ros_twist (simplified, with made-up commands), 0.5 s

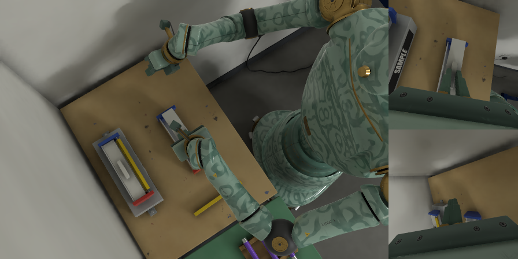R 587 -250 1024, 58 -1 -82, -78 -32 -54, 0. L 527 -52 953, 18 -47 -86, -93 -37 1, 11. Base. Camera 543 221 2206, -4 -22 -97, -98 21 -1

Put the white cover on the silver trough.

right_twist: {linear: {x: 0.000, y: 0.000, z: 0.000}, angular: {x: 0.00, y: 0.00, z: 0.00}}
right_gripper: {position: 0.000}
left_twist: {linear: {x: 0.005, y: 0.008, z: -0.015}, angular: {x: 0.00, y: 0.00, z: 0.01}}
left_gripper: {position: 0.008}
cmd_vel: {linear: {x: 0.000, y: 0.000}, angular: {z: 0.000}}
